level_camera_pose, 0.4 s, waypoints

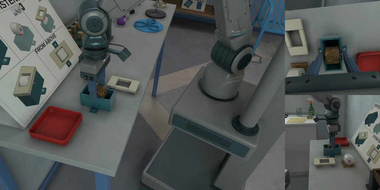R -99 452 543, 1 100 0, -23 0 -97, 56. Camera 515, 6 65 76, 100 -9 0
R475613386501600500477500403056

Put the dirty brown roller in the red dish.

R475613386501600500477500403025
